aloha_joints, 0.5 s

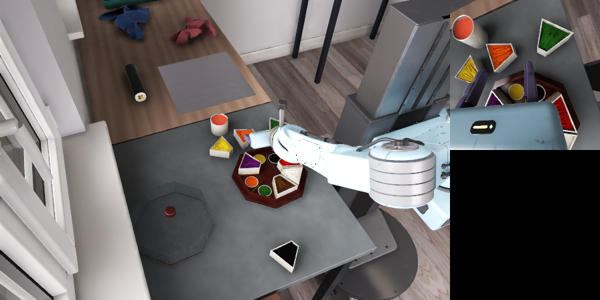R joints 69 70 -59 120 20 6 -114, -249 -382 78, -78 11 -62, 14 99 0, 67. Torso joints 517. Base. Camera 384 -785 865, -60 24 -76, 37 93 1
[1.213, 1.228, -1.026, 2.088, 0.356, 0.098, -1.983, 0.93, 0.517, 0.000, 0.000, 0.000]

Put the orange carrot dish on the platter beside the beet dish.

[1.416, 1.154, -0.902, 2.065, 0.282, -0.203, -2.014, 0.93, 0.517, 0.000, 0.000, 0.000]
